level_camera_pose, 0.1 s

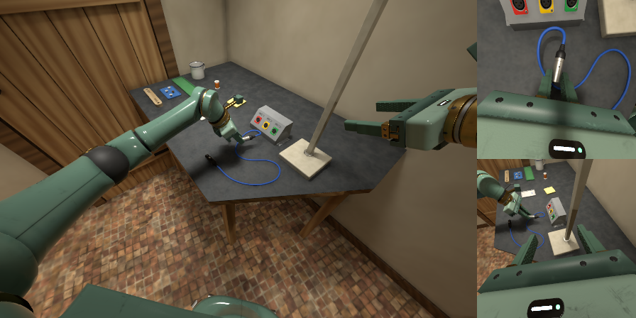R 263 201 288, -32 51 80, 86 -19 47, 78. L 5 437 478, 49 85 20, 33 3 -94, 18. Camera 1269, 0 76 65, 100 0 0
R566550322468551580586481547078 L501609369549585520533503406018

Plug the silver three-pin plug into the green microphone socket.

R554558330461557572583487555067 L503604368556582514513507401000
